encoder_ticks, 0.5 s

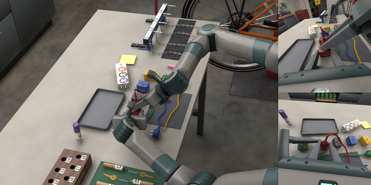R joints 77 45 -84 120 -145 97 -86, 680 -283 67, 65 -29 -71, -41 -91 0, 35. L joints 50 -12 -29 61 -114 72 -55, 691 -265 35, 1 -88 -47, -100 -1 0, 49. Torso joints 654. Camera 458 959 1189, 13 -76 -64, -99 -12 -6
2924,2565,1089,3413,401,3149,1075,35,2619,1914,1714,2743,756,2868,1419,49,654

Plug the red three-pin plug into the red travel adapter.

2905,2563,1080,3396,395,3129,1076,25,2623,1913,1715,2734,760,2871,1414,39,653
